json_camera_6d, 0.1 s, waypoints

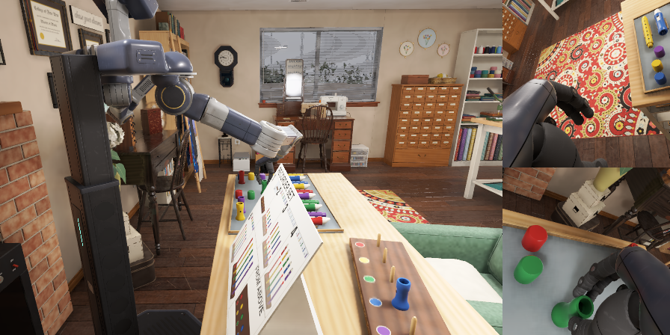R 55 59 1311, 0 96 29, -86 -14 49, 21, tips 15 26 125, 25 60 126, 7 62 126, -10 40 66, -21 39 60. L -291 -266 1472, 1 96 29, -91 13 -40, 49, tips 15 -15 124, 24 -79 125, 6 -79 125, -10 -40 66, -22 -39 59. Base. Camera 496, -1 -96 -29
{"right": {"position": [0.055, 0.059, 1.311], "rotation": [-0.507, 0.248, -0.825, -0.862, -0.143, 0.486], "gripper": 0.021, "thumb": [0.015, 0.026, 0.125], "index": [0.025, 0.060, 0.126], "middle": [0.007, 0.062, 0.126], "ring": [-0.010, 0.040, 0.066], "little": [-0.021, 0.039, 0.060]}, "left": {"position": [-0.291, -0.266, 1.472], "rotation": [0.424, 0.257, -0.868, -0.906, 0.131, -0.404], "gripper": 0.049, "thumb": [0.015, -0.015, 0.124], "index": [0.024, -0.079, 0.125], "middle": [0.006, -0.079, 0.125], "ring": [-0.010, -0.040, 0.066], "little": [-0.022, -0.039, 0.059]}, "base": [0.000, 0.000, 0.000]}

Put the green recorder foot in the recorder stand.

{"right": {"position": [0.056, 0.061, 1.311], "rotation": [-0.501, 0.245, -0.830, -0.865, -0.145, 0.480], "gripper": 0.003, "thumb": [0.017, 0.045, 0.119], "index": [0.022, 0.054, 0.123], "middle": [0.006, 0.054, 0.122], "ring": [-0.010, 0.040, 0.063], "little": [-0.020, 0.039, 0.057]}, "left": {"position": [-0.291, -0.266, 1.472], "rotation": [0.426, 0.258, -0.867, -0.905, 0.127, -0.407], "gripper": 0.049, "thumb": [0.015, -0.015, 0.124], "index": [0.024, -0.080, 0.125], "middle": [0.007, -0.079, 0.125], "ring": [-0.009, -0.040, 0.066], "little": [-0.021, -0.039, 0.059]}, "base": [0.000, 0.000, 0.000]}
